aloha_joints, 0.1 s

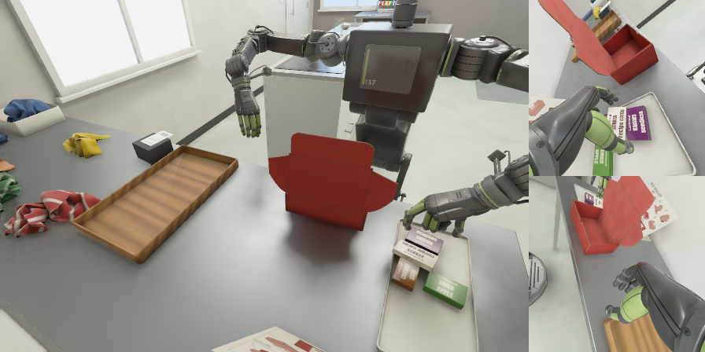R joints 32 95 -37 116 111 -53 -34, 377 -355 1023, -1 -1 -100, 65 76 -2, 40, tips 15 19 124, 21 74 126, 4 74 126, -13 74 122, -27 76 110. L joints 88 58 -104 90 122 -52 -61, 484 239 943, 0 0 -100, -23 97 0, 88, tips 15 5 124, 24 -98 125, 7 -98 125, -10 -40 66, -21 -39 59. Torso joints 470. Base. Camera 1053 153 1450, -65 -46 -60, -54 84 -6
[1.536, 1.012, -1.810, 1.566, 2.133, -0.899, -1.057, 0.92, 0.015, 0.005, 0.124, 0.024, -0.098, 0.125, 0.007, -0.098, 0.125, -0.010, -0.040, 0.066, -0.021, -0.039, 0.059, 0.559, 1.658, -0.639, 2.022, 1.942, -0.921, -0.594, 0.41, 0.015, 0.019, 0.124, 0.021, 0.074, 0.126, 0.004, 0.074, 0.126, -0.013, 0.074, 0.122, -0.027, 0.076, 0.110, 0.470, 0.000, 0.000, 0.000]

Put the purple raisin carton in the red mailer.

[1.508, 0.988, -1.771, 1.514, 2.178, -1.010, -1.221, 0.94, 0.015, 0.005, 0.124, 0.024, -0.098, 0.125, 0.007, -0.100, 0.125, -0.010, -0.040, 0.066, -0.021, -0.039, 0.059, 0.559, 1.659, -0.639, 2.022, 1.943, -0.920, -0.595, 0.41, 0.015, 0.019, 0.124, 0.021, 0.073, 0.126, 0.004, 0.074, 0.126, -0.013, 0.074, 0.122, -0.027, 0.076, 0.110, 0.470, 0.000, 0.000, 0.000]
